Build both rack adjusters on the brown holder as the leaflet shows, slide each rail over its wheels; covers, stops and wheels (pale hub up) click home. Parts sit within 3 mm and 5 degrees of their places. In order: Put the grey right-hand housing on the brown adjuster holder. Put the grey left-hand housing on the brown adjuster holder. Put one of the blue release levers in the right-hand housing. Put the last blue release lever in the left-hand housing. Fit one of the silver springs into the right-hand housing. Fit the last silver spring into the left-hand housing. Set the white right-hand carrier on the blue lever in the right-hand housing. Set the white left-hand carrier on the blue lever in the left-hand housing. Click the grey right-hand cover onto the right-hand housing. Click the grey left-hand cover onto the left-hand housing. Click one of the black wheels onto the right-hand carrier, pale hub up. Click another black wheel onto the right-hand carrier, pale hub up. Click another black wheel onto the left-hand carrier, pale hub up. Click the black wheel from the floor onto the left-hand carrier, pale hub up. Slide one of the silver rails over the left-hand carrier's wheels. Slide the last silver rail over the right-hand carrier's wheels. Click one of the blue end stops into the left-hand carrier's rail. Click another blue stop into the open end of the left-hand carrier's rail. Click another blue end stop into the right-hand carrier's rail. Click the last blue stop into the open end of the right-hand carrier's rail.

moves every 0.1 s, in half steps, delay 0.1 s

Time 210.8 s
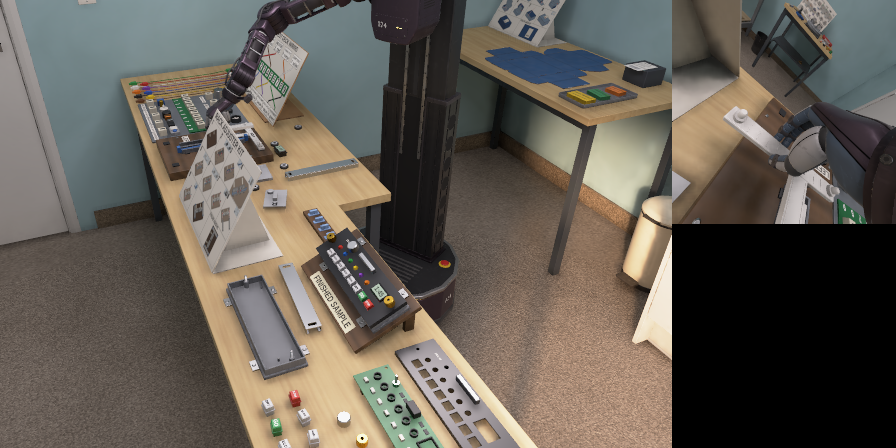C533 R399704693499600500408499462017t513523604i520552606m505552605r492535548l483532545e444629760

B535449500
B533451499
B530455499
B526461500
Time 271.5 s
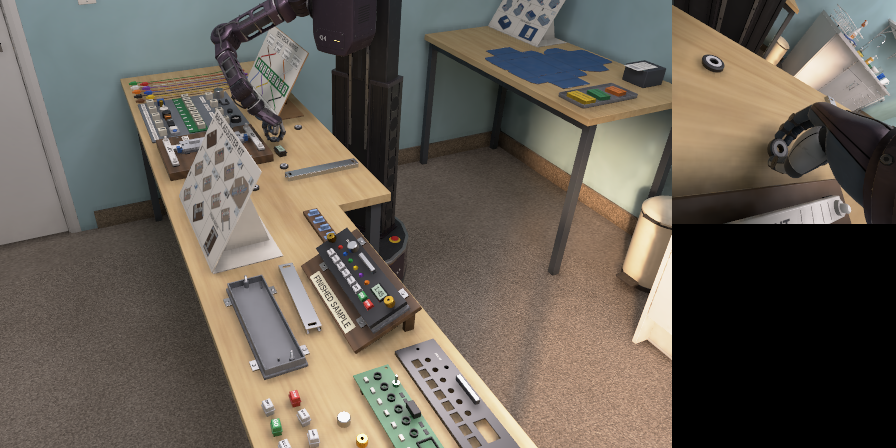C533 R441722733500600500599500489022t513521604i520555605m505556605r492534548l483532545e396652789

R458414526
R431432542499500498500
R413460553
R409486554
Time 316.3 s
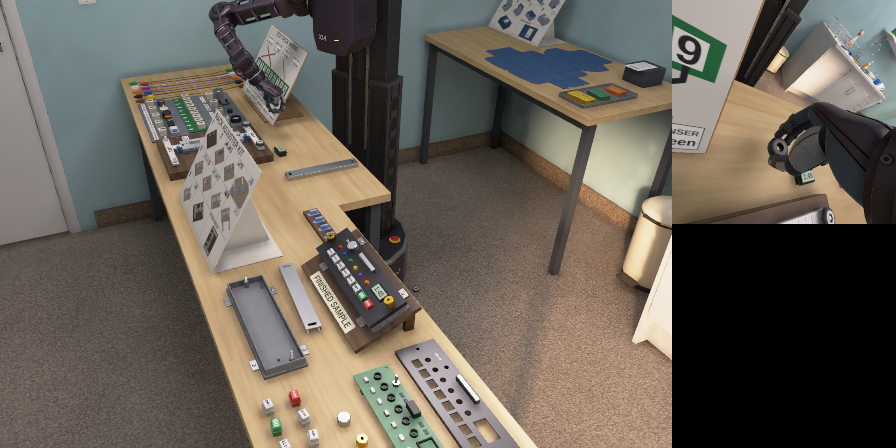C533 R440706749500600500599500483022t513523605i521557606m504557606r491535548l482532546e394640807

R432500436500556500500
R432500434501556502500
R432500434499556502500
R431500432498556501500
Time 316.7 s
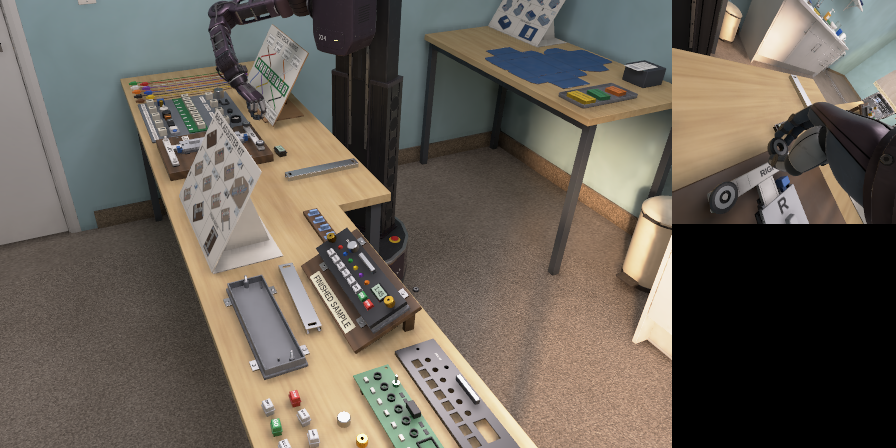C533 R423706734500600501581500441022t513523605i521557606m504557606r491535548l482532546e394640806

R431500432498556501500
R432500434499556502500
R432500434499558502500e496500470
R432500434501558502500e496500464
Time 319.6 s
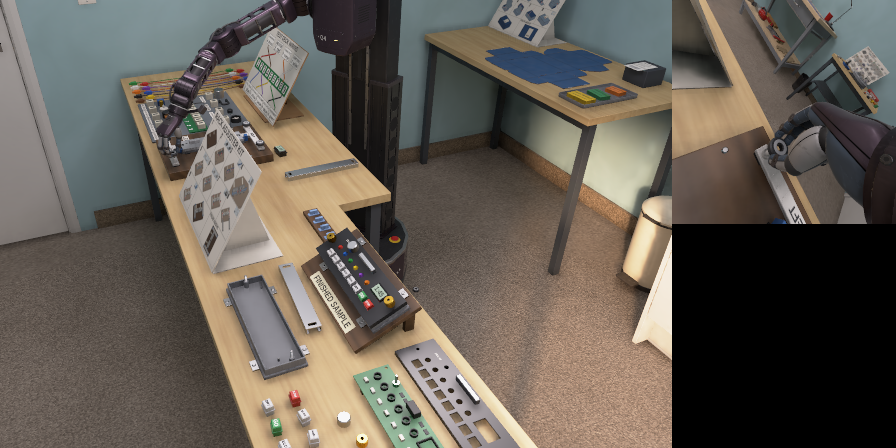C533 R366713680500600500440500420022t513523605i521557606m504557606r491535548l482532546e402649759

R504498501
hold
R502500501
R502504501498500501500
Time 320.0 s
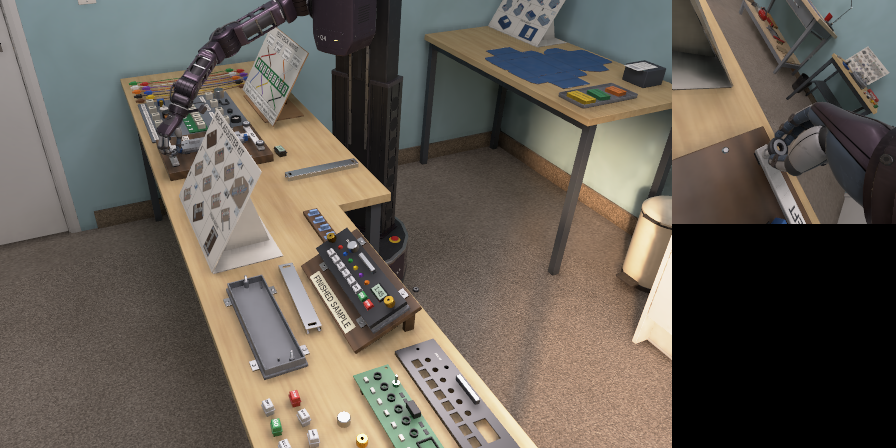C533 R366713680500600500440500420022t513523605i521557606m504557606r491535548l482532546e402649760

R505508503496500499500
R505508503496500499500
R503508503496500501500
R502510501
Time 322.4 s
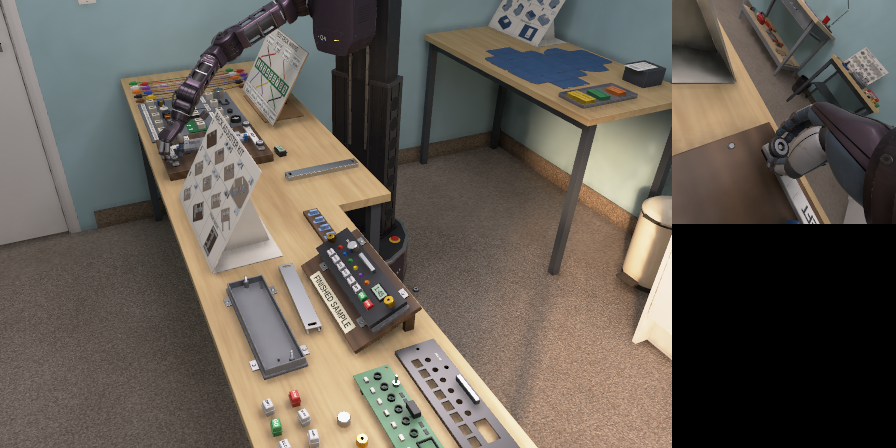C533 R367718681500600496440497420035t513517605i520564606m504564606r491534550l482532546e404652760

Ri500498500l501500501
R502494501r500501503l501500501
R502488501i500499500r500500502l501500501
R502482501r500500502l500500501
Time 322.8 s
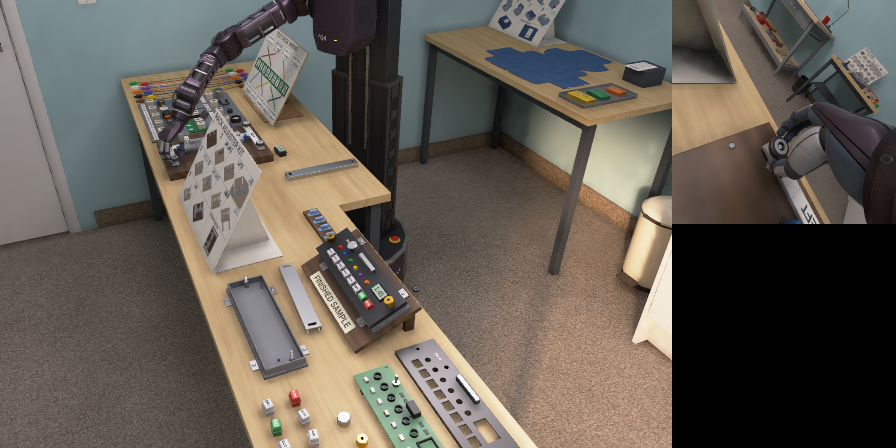C533 R367718681500600496440497420034t513516605i520563606m505563606r491534554l482532548e404652760

R505478505502500499500l500500501
R509482510504500499500
R513490515504500501500l500501501
R514498515504500501500
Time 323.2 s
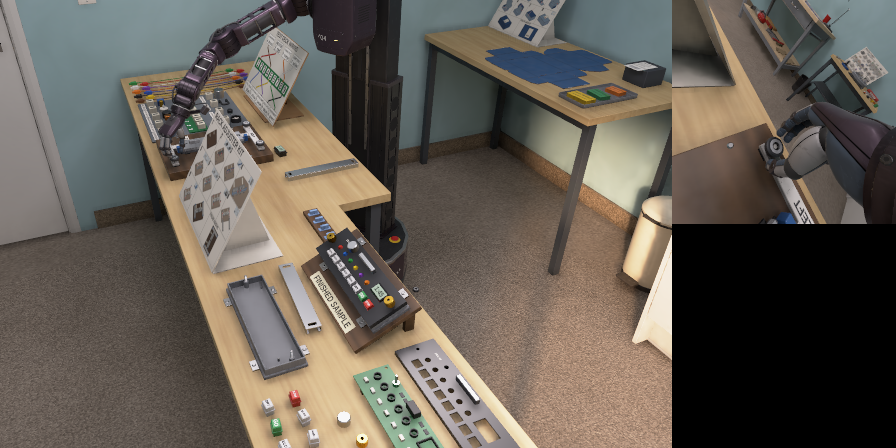C533 R368714683500600498440499420034t513516605i520562606m505562606r491534555l482532549e401651763

R511502511
R508504506502500499500
hold
hold
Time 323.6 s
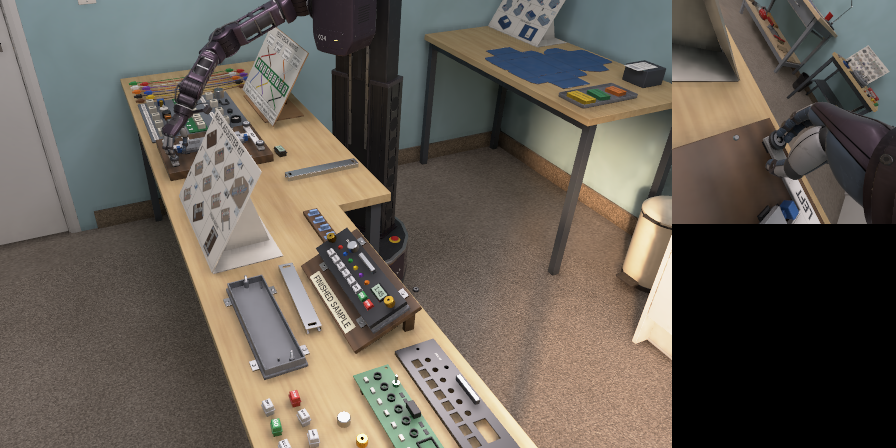C533 R369715684500600500440500420034t513516605i520562606m505562606r491534555l482533550e401651765

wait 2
R504502501
R504506501
R502508501
R503512503
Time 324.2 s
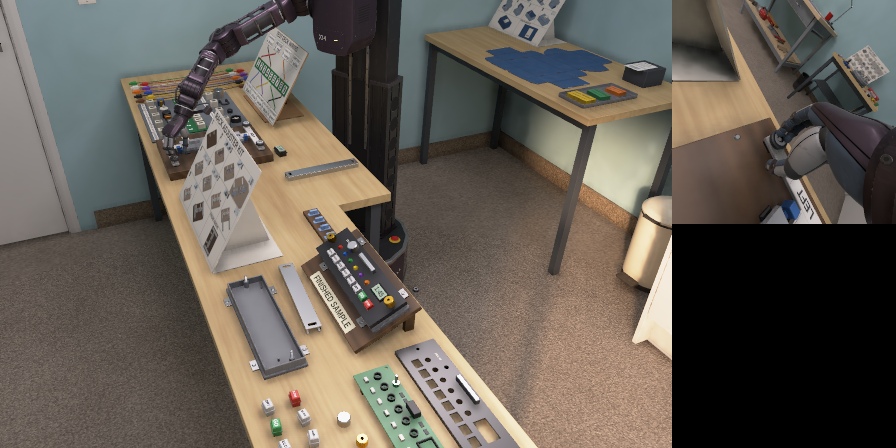C533 R369716684500600499440499420033t513516605i520562606m505562605r491534555l482533550e401651765

R505516503
R505520503
R505524505
R505526505
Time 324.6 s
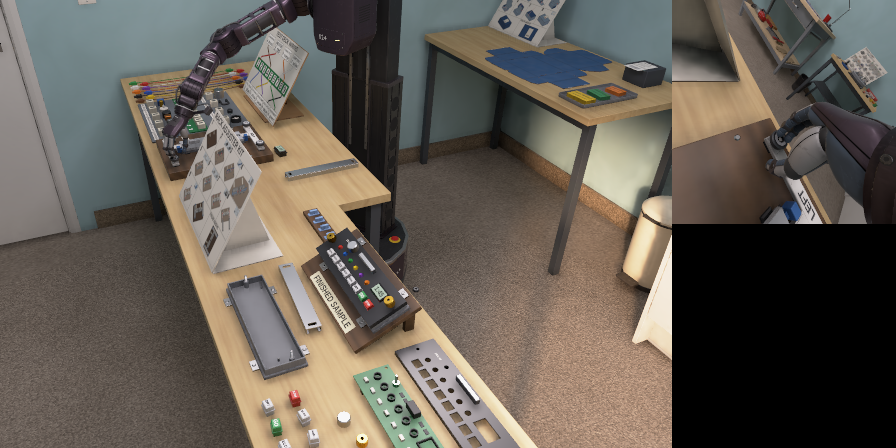C533 R369716684499600498440498420033t513516605i520562605m505562605r491534555l482533550e401652765

hold
Rm501500501
R499502498500500500500
hold
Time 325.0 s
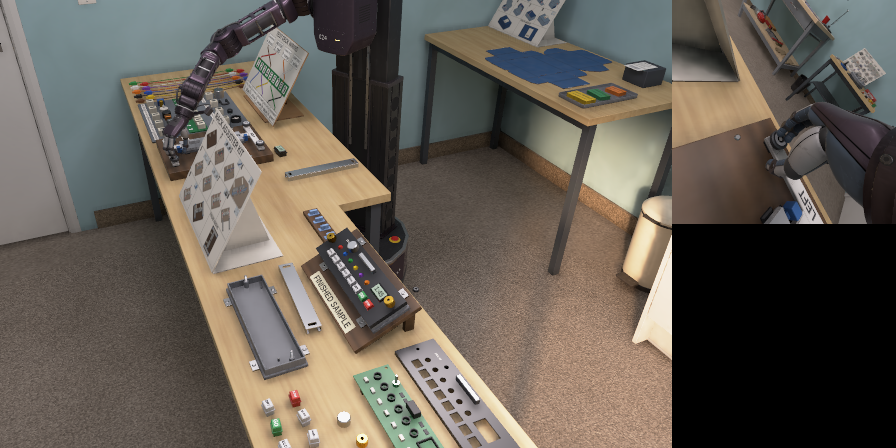C533 R369716684499600497440497420033t513516605i520562605m505562605r491534555l482533550e401652765

hold
Rm500502501
Rm500503501
hold
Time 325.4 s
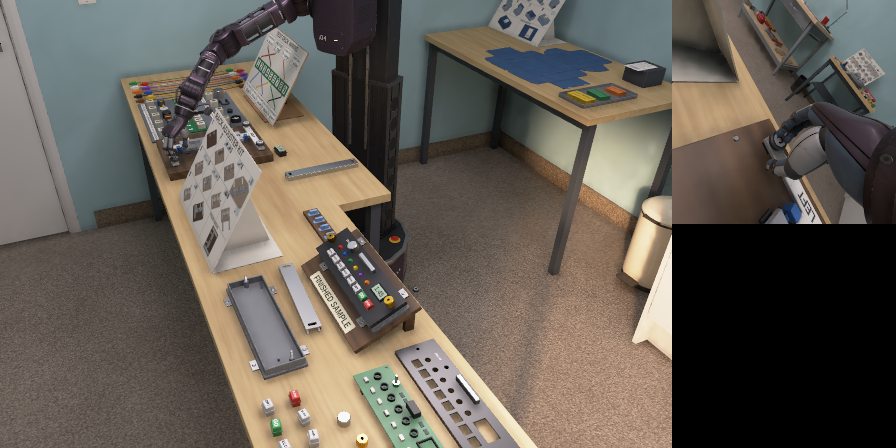C533 R369716684499600497440497420033t513516605i520562606m505561605r491534555l482533550e401652765

R502500499t500499500i500502500m500505501
R502496499
R502486499m500505501
R502472499m500503500
R502462501m500499499
R502458501m500498499
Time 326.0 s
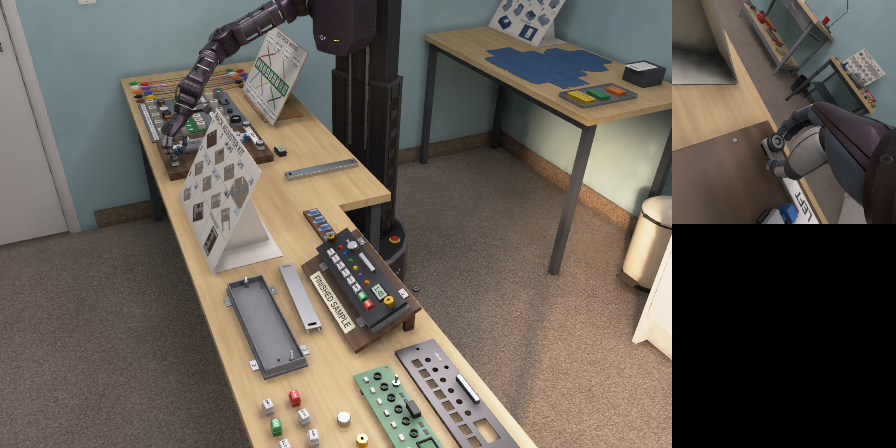C533 R369712684499600498440497420037t513515605i520564606m505566606r491534555l482533550e400650767

R502464499
R502472499m500499500
R502482499
hold
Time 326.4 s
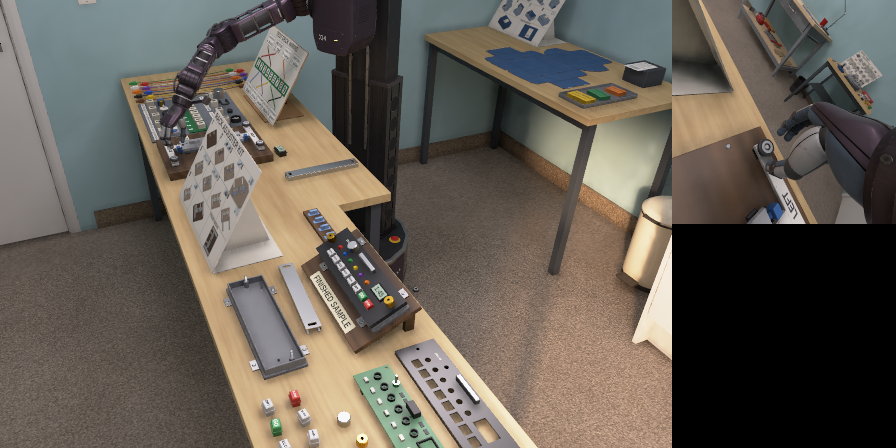C533 R369706684499600498440497420036t513515605i520564606m505564605r491534555l482533550e398648768

hold
R504498501
hold
hold
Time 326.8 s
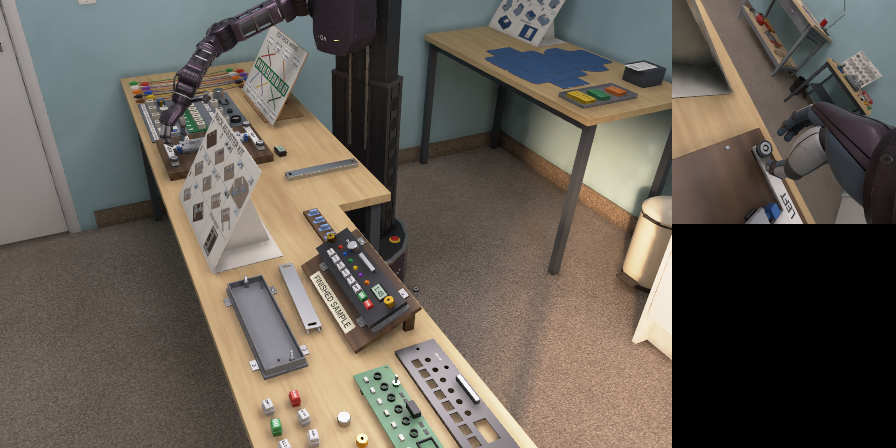C533 R369705684499600498440497420036t513515605i520564606m505564605r491534555l482533550e398647768

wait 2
R508484512500490500500
R511466526502480499500
R516446543502470499500
R523434552502462499500
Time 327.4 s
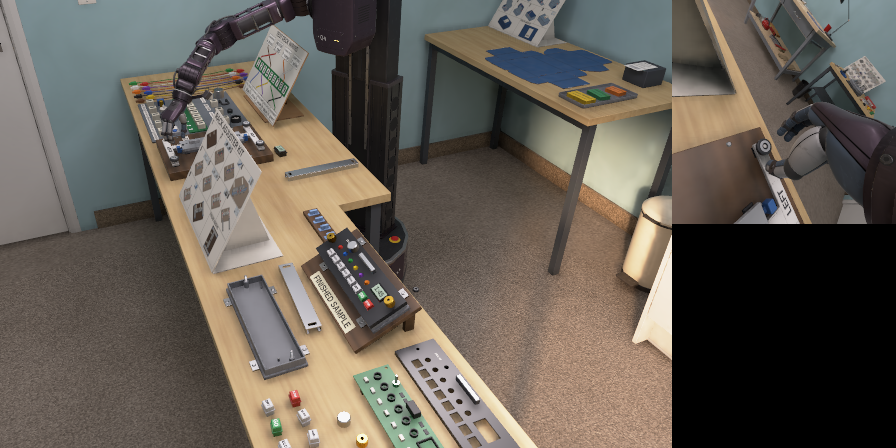C533 R370701687499600498447498415036t513515605i520564606m505564605r491534555l482533550e395644775

R525424559499456498500
R528418563501452498500e480448578
R529418567502450499500
R529416567502450499500
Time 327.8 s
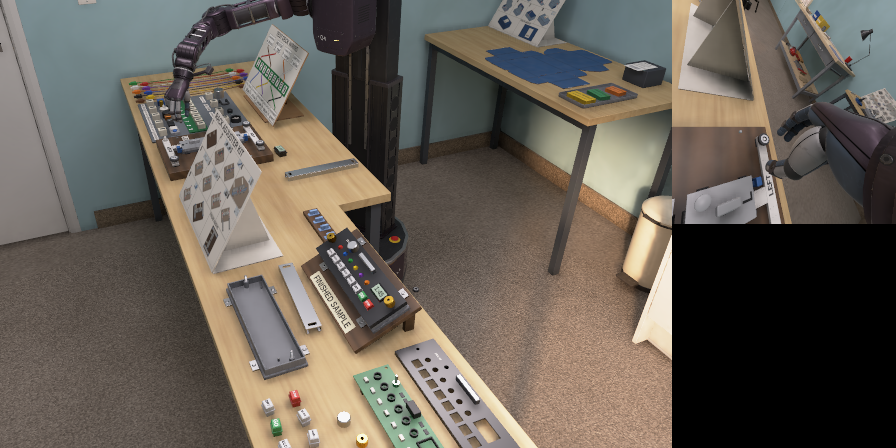C533 R375685700500600499477498403036t513515605i520564606m505564605r491534555l482533550e391634790

R529416567501450498500
R529414567503450497500
R528418563504452499500
R527424559502454499500
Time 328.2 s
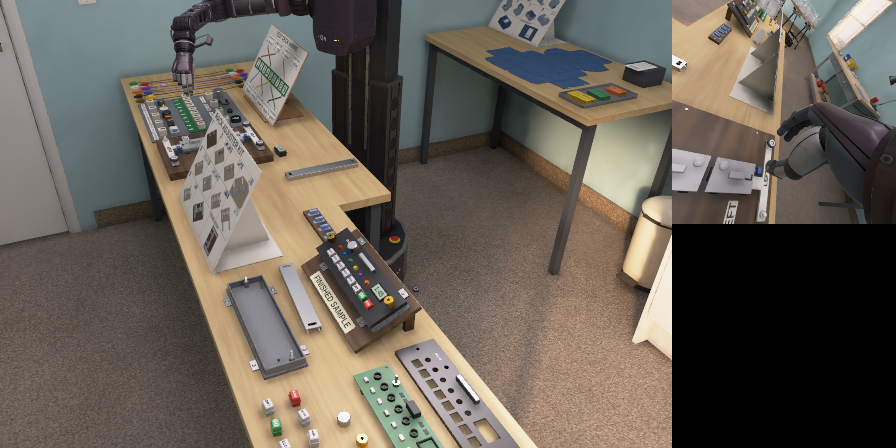C533 R381668714500600500512500401036t513515605i520564606m505564605r491534555l482533550e391628802

R523434552501460498500
R518446543501466498500
R515458531502474499500
R512470522502482499500
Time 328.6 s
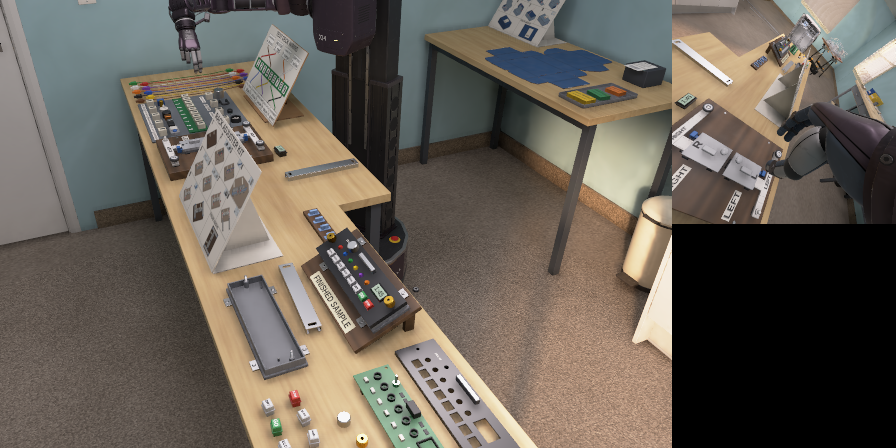C533 R385656724500600500538500407036t513515605i520564606m505564605r491534555l482533550e391624806

R508482512
hold
hold
hold
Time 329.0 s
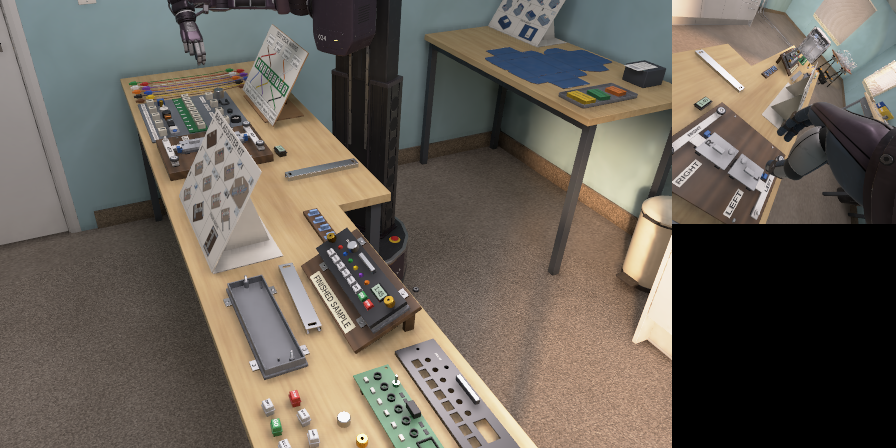C533 R385653726500600501543501410036t513515605i520564606m505564605r491534555l482533550e391624807

hold
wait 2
R496500495500508500500
R489502489502520499500
R481502483503534497500
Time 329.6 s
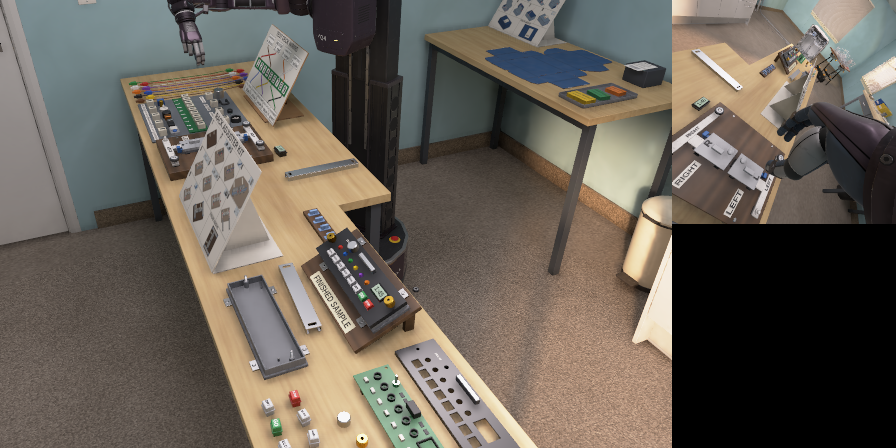C533 R384653725501600501537501407036t513515605i520564606m505564605r491534555l482533550e391624806

R477504477503544497500
R472504475503550497500
R470504473505554496500
R467502472503556495500e497494482
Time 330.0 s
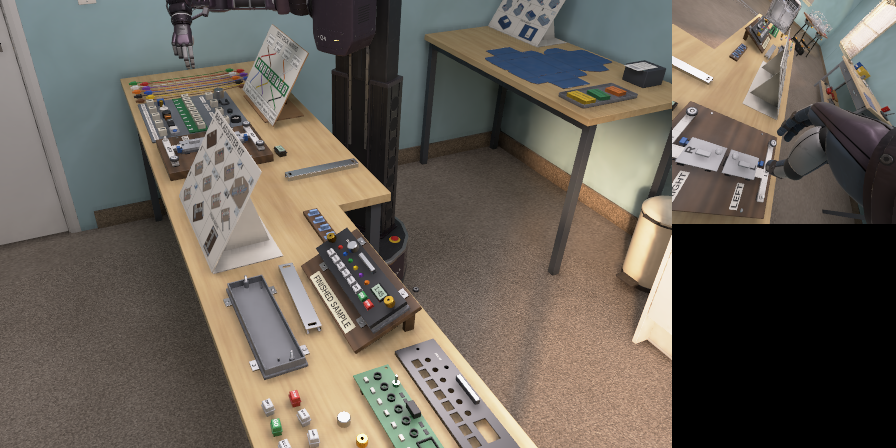C533 R379654721504600503508503400036t513515605i520564606m505564605r491534555l482533550e391624805

R468504474503556495500e497494480
R468504474503556495500e497492482
R468504474501556496500
R468502474501556496500
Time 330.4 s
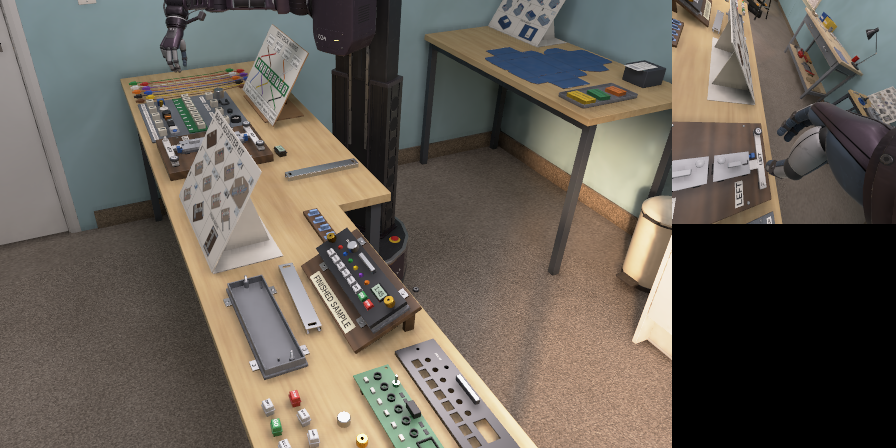C533 R371655714511599502463506407036t513515605i520564606m505564605r491534555l482533550e390622799

R468504474501556496500
R468506474499556496500
R470504473499556496500
R470504475498556494500
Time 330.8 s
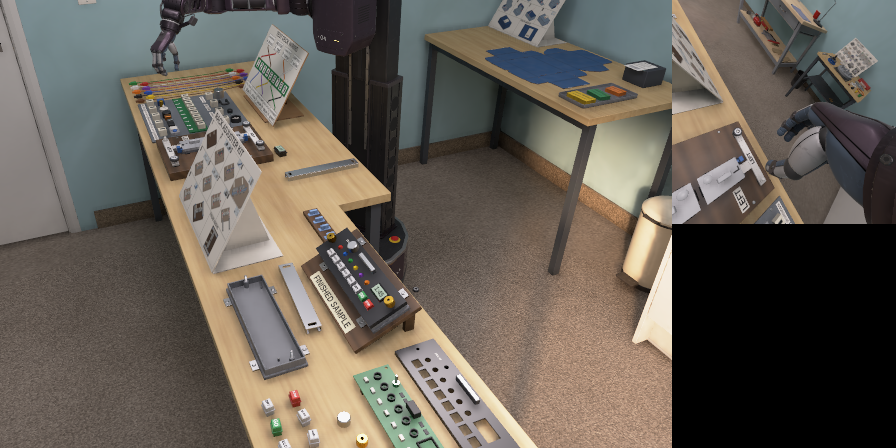C533 R364656709515599497430509430036t513515605i520564606m505564605r491534555l482533550e390623791

R470504475496556495500e499490461
R470504475497554497500e501480458
R468504474497556497500
R470504475497556497500
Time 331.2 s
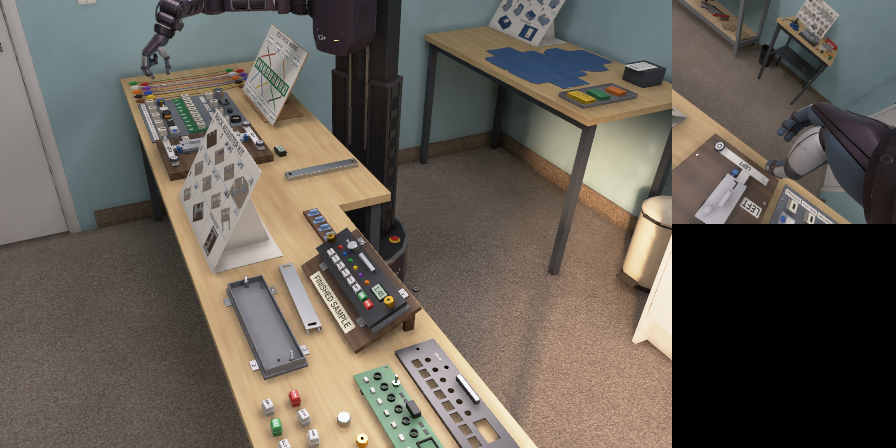C533 R356657703516598489408511463036t513515605i520564606m505564605r491534555l482533550e390620782

R470506475495556497500
R470504475495556497500
R470506475495556497500
R473504476496554499500
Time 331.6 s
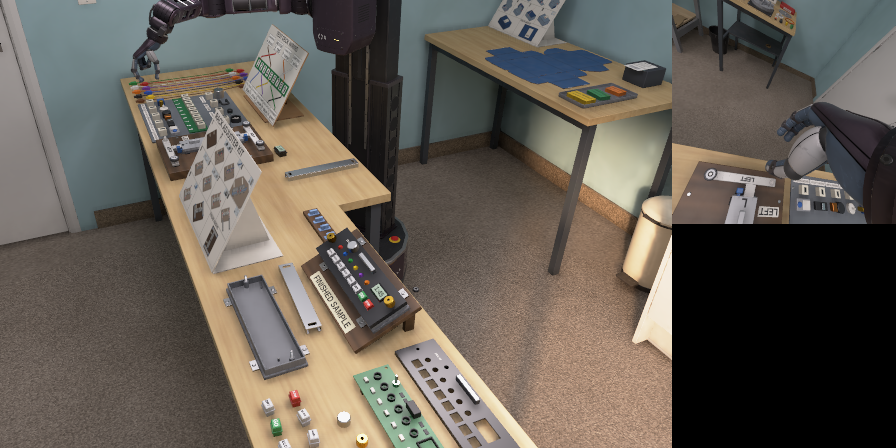C533 R349659698513597479401513502036t513515605i520564606m505564605r491534555l482533550e393620770

R475504478494550502500
R478502481496544501500
R483502484496536501500
R488498487496526501500
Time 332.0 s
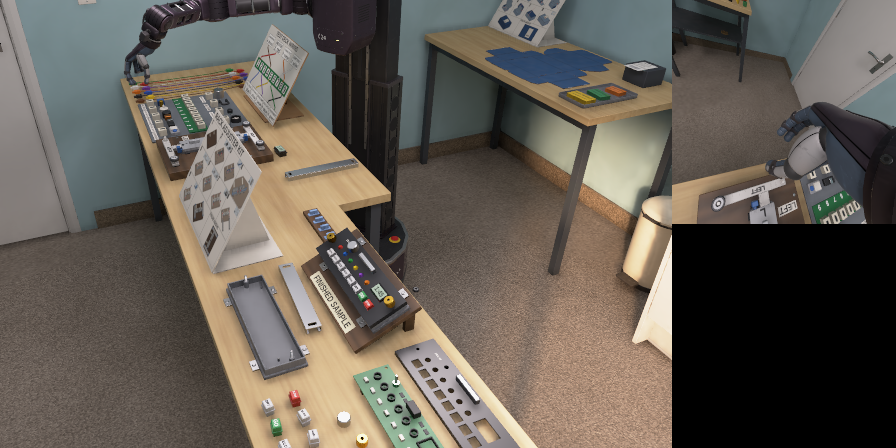C533 R344660693505596473407514533036t513515605i520564606m505564605r491534555l482533550e398619757

R492498492498518501500
R497498497498510501500
Re504476493
Re501476498
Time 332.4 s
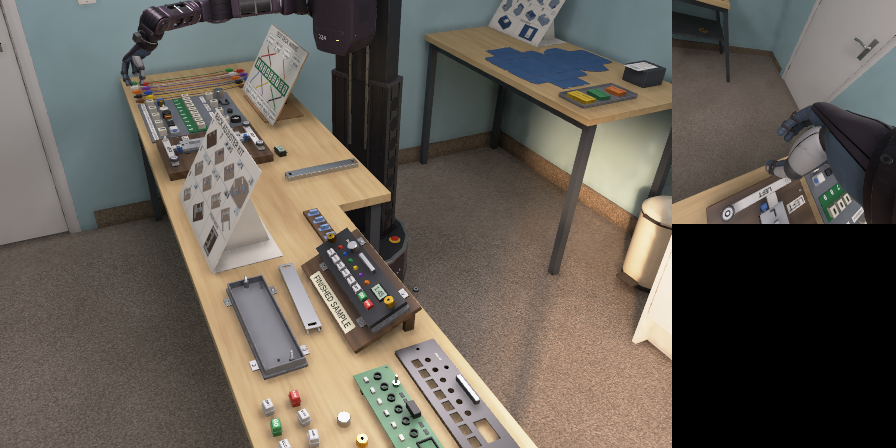C533 R342660692503596472410515541036t513515605i520564606m505564605r491534555l482533550e400619752

Re503476497
Re503476497
Re503476497
Re503476497
Re503476497
Re503476497
Re503476497
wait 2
R526498497499494498500
R552500494499486496500e482474538
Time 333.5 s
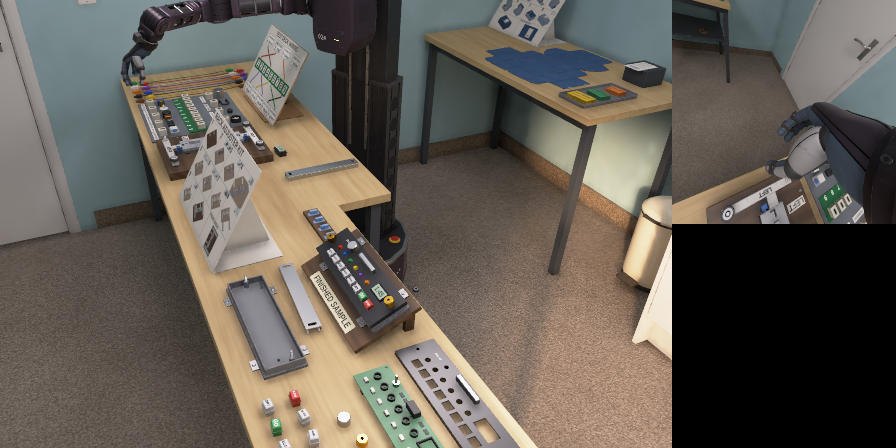C533 R342660692503596471410515540036t513515605i520564606m505564605r491534555l482533550e399619754

R579502494500478492500e479466550
R602502494499472488500e480468549
R620502491498468486500e486462539
R628502489500464484500e495452528
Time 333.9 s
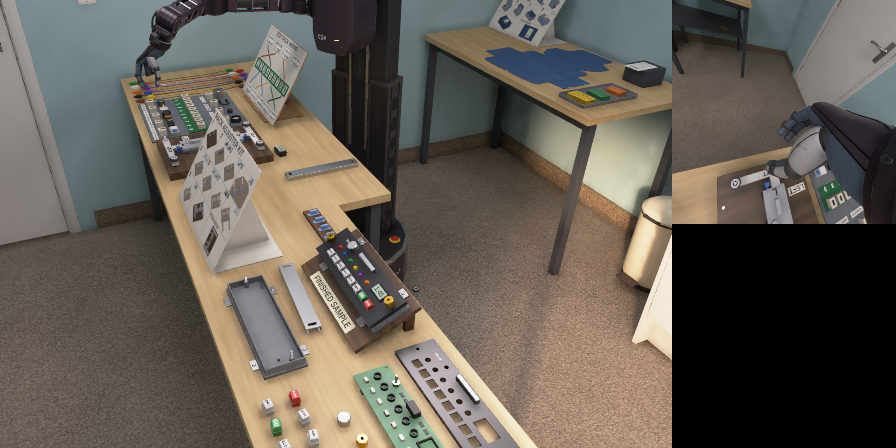C533 R360660690513595472405520524036t513515605i520564606m505564605r491534555l482533550e395611763

R632504488501462483500e504446513
R634504488501464483500e509450502
R632504488502464485500e509468495
R631504486502462485500e507488490
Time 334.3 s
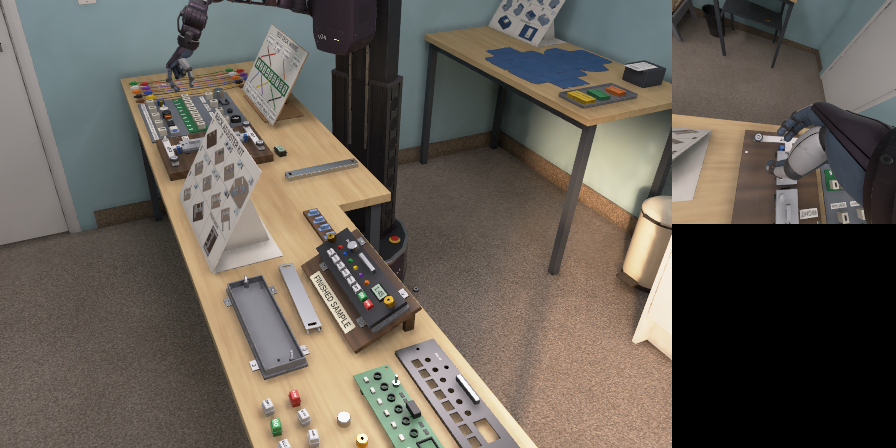C533 R387661687530593478405530500036t513515605i520564606m505564605r491534555l482533550e397602765

R631504486504462484500e509496481
R633504486506462484500e512500470
R635504485506462484500e516500462
R634504483506462486500e523500454
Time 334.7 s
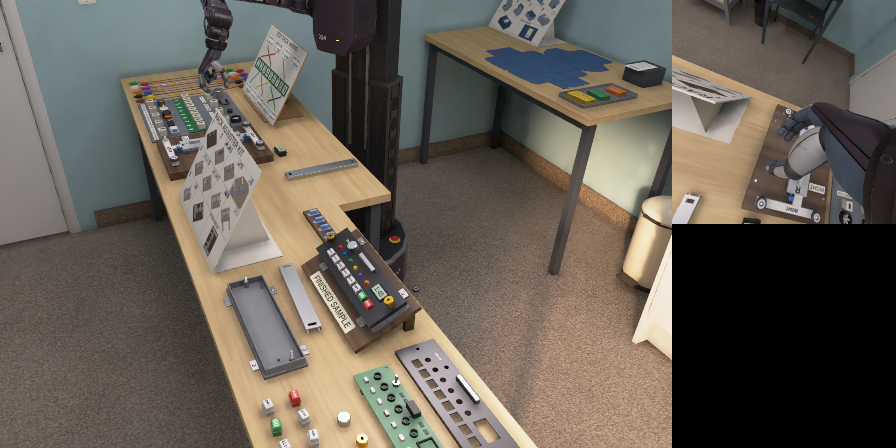C533 R411662685542590488410539479036t513515605i520564606m505564605r491534555l482533550e398601761

R633504484506464486500e527502449
R633504486506464486500
R633504486507464488500
R633504484509464487500
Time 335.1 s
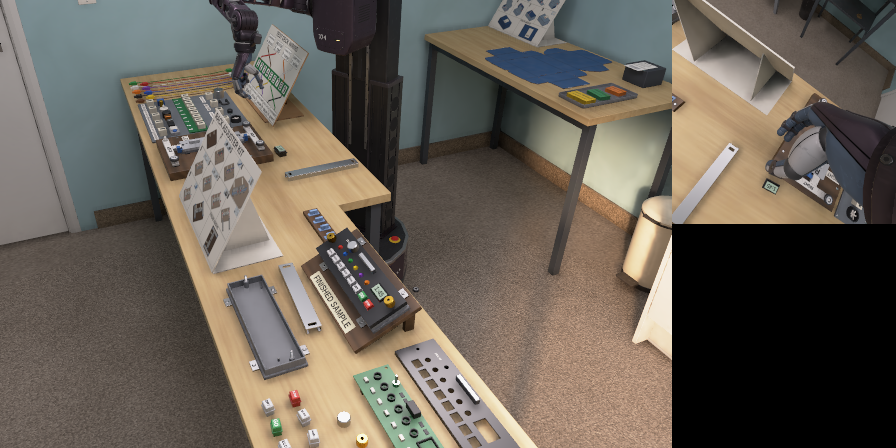C533 R442663682552585507425550457036t513515605i520564606m505564605r491534555l482533550e406602747

R634504483509462489500e560494431
R631506484509464489500e569490433
R627504485510466491500e573502434
R621504487510468491500e572516438
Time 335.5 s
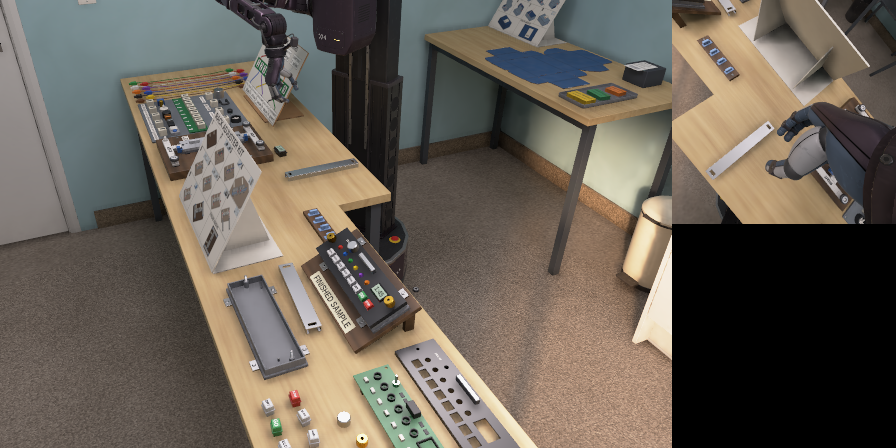C533 R469665679554580527442559443036t513515605i520564606m505564605r491534555l482533550e420602732

R605504489508472492500
R587504490507476494500
R565502494505482496500e544524471
R545500498503488497500
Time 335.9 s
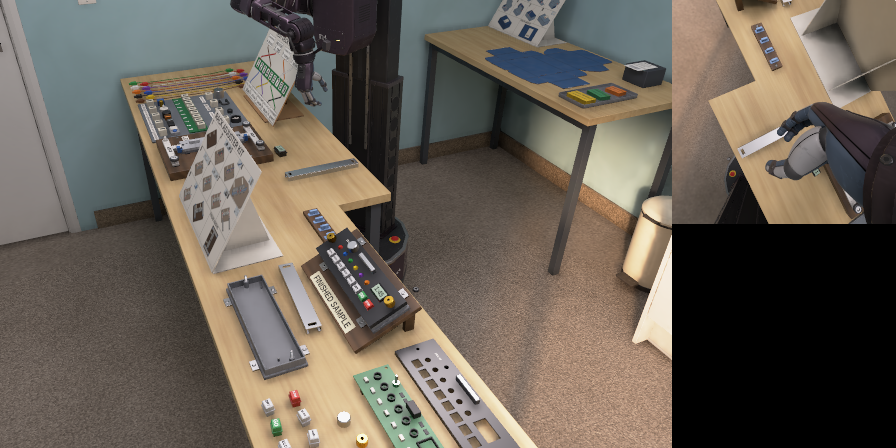C533 R488665677551575541456564437036t513515605i520564606m505564605r491534555l482533550e430605724

R525500499
hold
hold
hold
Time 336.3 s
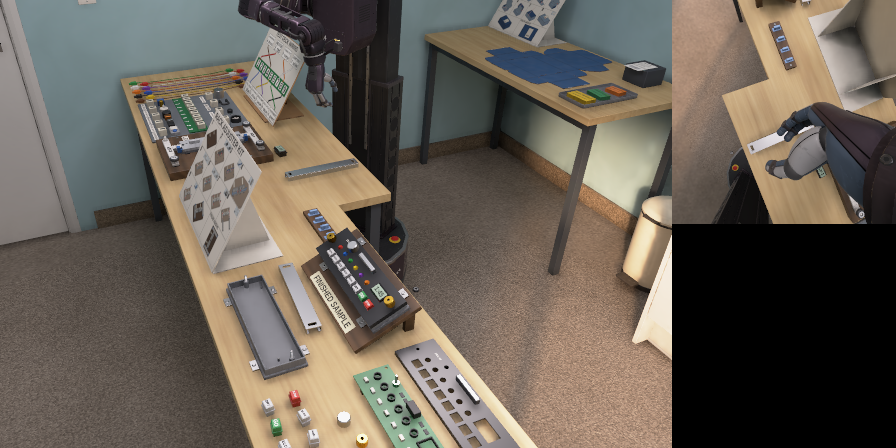C533 R494665677550574545460566436036t513515605i520564606m505564605r491534555l482533550e435608721

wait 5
R501500502
hold
hold
hold
B497499502
B487497509
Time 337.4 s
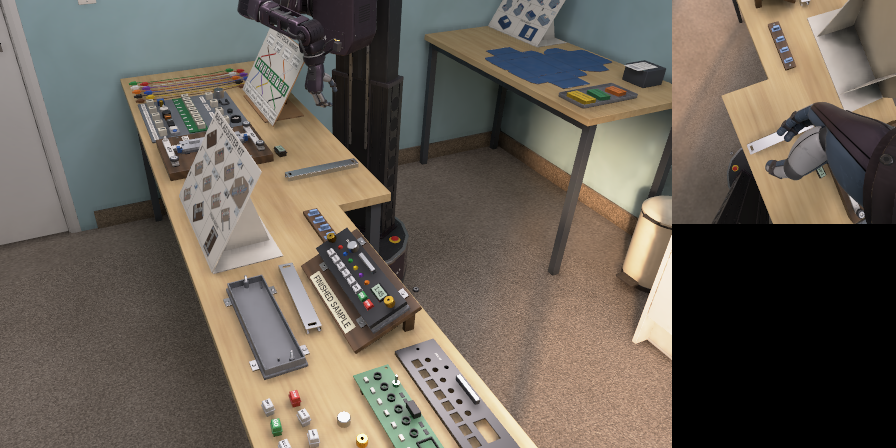C533 R494665677550574545460566436036t513515605i520564606m505564605r491534555l482533550e434608722

B472495518
B458492527
R507496510 B449489533
B443487537
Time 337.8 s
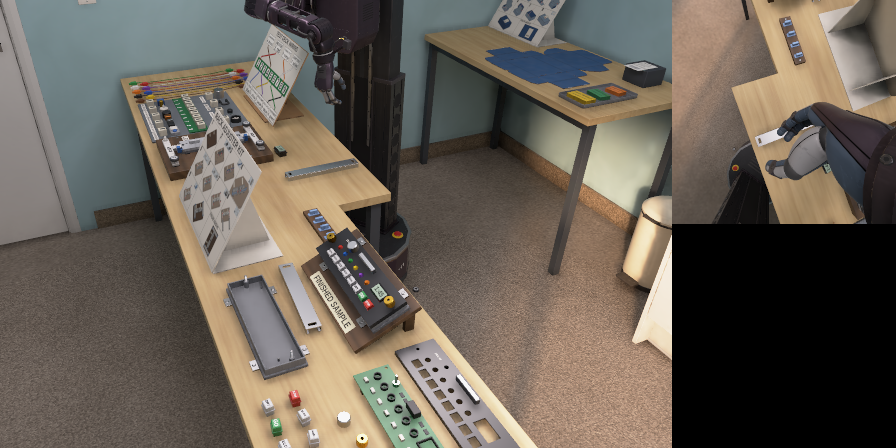C533 R503665685548574548463566434036t513515605i520564606m505564605r491534555l482533550e442607728

B442487538
B445488537
B452489532
B462492525
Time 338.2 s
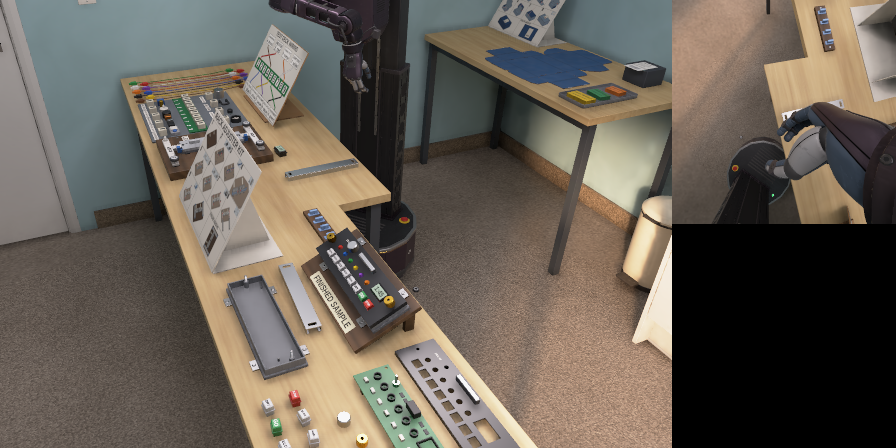C533 R526665712541574553472566430036t513515605i520564606m505564605r491534555l482533550e461608747

B475495516
B490498507
hold
hold
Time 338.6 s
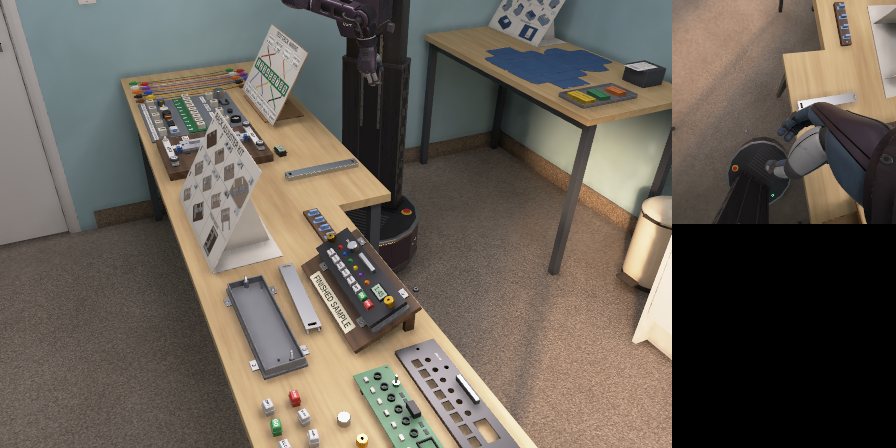C533 R532665721539574554475565429036t513515605i520564606m505564605r491534555l482533550e465608751

hold
hold
hold
hold
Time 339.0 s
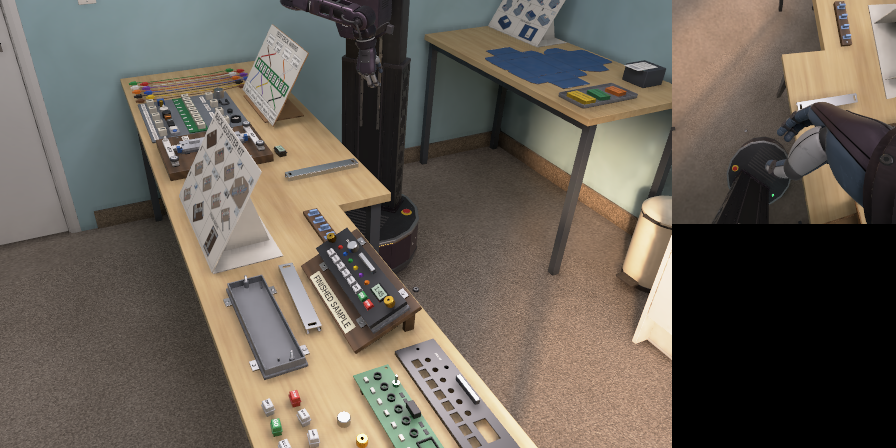C533 R532665720539574555475566429036t513515605i520564606m505564605r491534555l482533550e464608751

hold
hold
B493502506
B481507516
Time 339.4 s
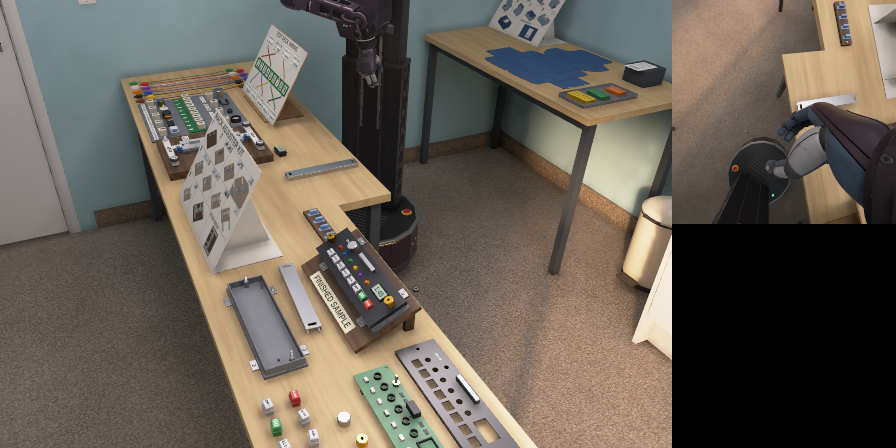C533 R532665720539574555475566429036t513515605i520564606m505564605r491534555l482533550e464608751

B468511527
B458514537
B449517544
B443519548
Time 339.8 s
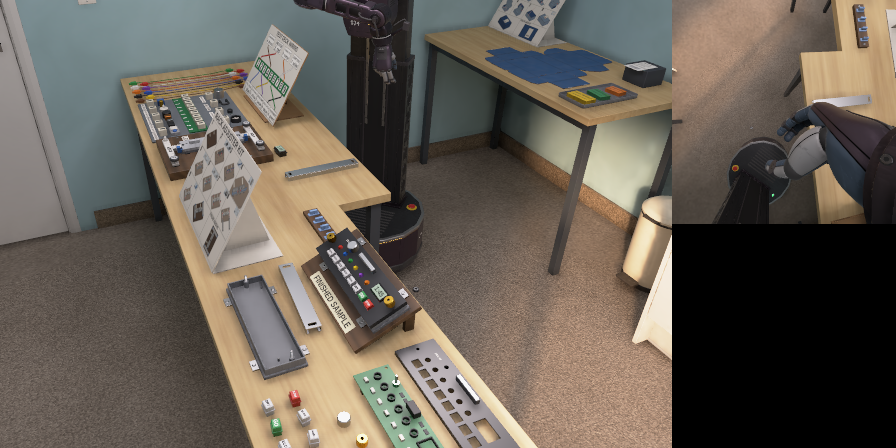C533 R552665733534574558481566427036t513515605i520564606m505564605r491534555l482533550e486608759

B442519549
B443518549
B447516545
B456514538
